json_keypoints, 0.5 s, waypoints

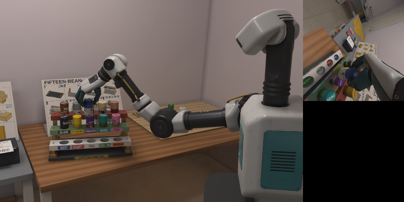R 691 -360 241, 27 -38 -89, 81 59 -1, 32, tips 15 23 124, 23 69 125, 6 70 125, -10 43 56, -22 42 51. Base. Camera 202 767 612, 18 -94 -28, -98 -20 4
{"arm": {"points": [658.5, -314.5, 347.1, 670.0, -375.2, 241.0, 711.8, -344.7, 240.7], "thumb": [15.0, 22.9, 124.4], "index": [23.3, 69.3, 125.1], "middle": [5.8, 69.9, 125.3], "ring": [-10.5, 42.8, 56.2], "little": [-22.0, 41.7, 50.8]}, "base": [0.0, 0.0, 0.000]}

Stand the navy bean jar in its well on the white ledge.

{"arm": {"points": [738.7, -257.5, 313.6, 759.8, -313.0, 207.7, 788.6, -289.5, 207.7], "thumb": [16.1, 39.2, 120.4], "index": [22.4, 62.2, 123.3], "middle": [5.6, 61.7, 122.9], "ring": [-10.7, 43.0, 56.1], "little": [-21.6, 41.6, 51.0]}, "base": [0.1, 0.1, 0.000]}
